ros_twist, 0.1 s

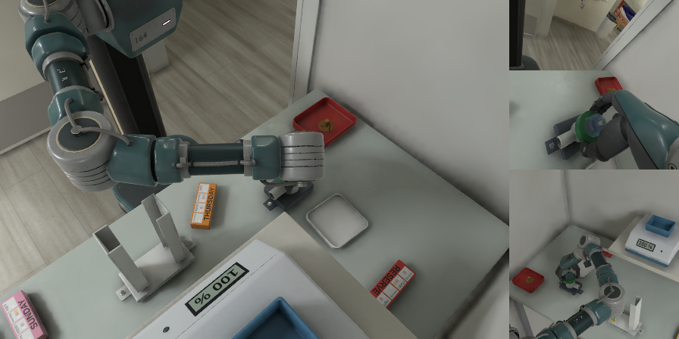R 551 -19 76, 0 1 -100, -52 86 1, 54, tips 15 12 125, 24 80 125, 6 81 125, -10 40 66, -22 39 59. Camera 800 -410 738, -38 43 -82, 75 66 -1

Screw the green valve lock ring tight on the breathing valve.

twist: {linear: {x: 0.005, y: -0.013, z: 0.000}, angular: {x: -0.01, y: 0.00, z: -1.82}}
gripper: {position: 0.037}
thumb: {thumb_x: 0.019, thumb_y: 0.138, thumb_z: -0.039}
index: {index_x: 0.002, index_y: -0.073, index_z: -0.010}
middle: {middle_x: -0.010, middle_y: -0.061, middle_z: -0.022}
ring: {ring_x: 0.000, ring_y: 0.000, ring_z: -0.010}
little: {little_x: 0.000, little_y: 0.000, little_z: 0.000}
